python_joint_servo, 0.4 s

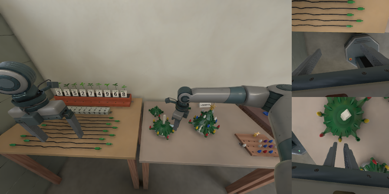R joints 93 51 -103 118 87 -80 20, 528 -259 840, 0 0 -100, 74 -67 0, 22. L joints 137 59 -123 134 112 -81 66, 416 302 1014, 0 0 -100, 0 -100 0, 128. Torso joints 635. Base. Camera 143 -10 1377, 81 -10 -58, -12 -99 0
right.servo_j([1.631, 0.888, -1.796, 2.060, 1.514, -1.396, 0.343])
right.gripper.move(0.022)
left.servo_j([2.385, 1.037, -2.153, 2.338, 1.950, -1.418, 1.154])
left.gripper.move(0.128)
torso.move(0.635)
base.move(0.000, 0.000, 0.000)

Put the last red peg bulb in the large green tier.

right.servo_j([1.707, 1.145, -1.804, 2.191, 1.550, -1.450, 0.353])
left.servo_j([2.384, 1.037, -2.154, 2.338, 1.949, -1.417, 1.154])
